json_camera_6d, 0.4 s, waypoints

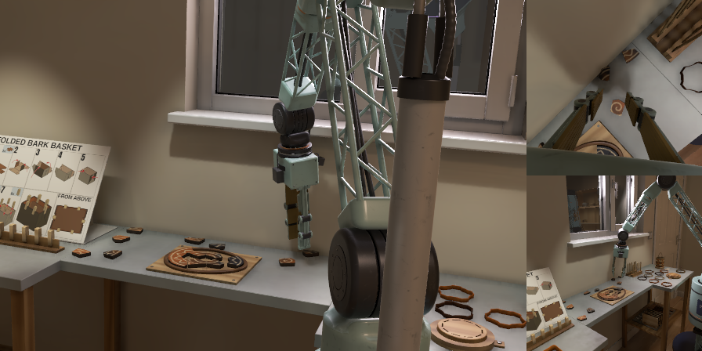R 97 164 1714, 6 93 36, 36 31 -88, 58. Base. Camera 586, 5 -98 -21
{"arm": {"position": [0.097, 0.164, 1.714], "rotation": [0.933, -0.180, 0.312, 0.355, 0.315, -0.880], "gripper": 0.058}, "base": [0.000, 0.000, 0.000]}

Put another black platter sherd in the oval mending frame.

{"arm": {"position": [0.211, 0.190, 1.731], "rotation": [0.630, -0.419, 0.654, 0.763, 0.175, -0.622], "gripper": 0.058}, "base": [0.000, 0.000, 0.000]}
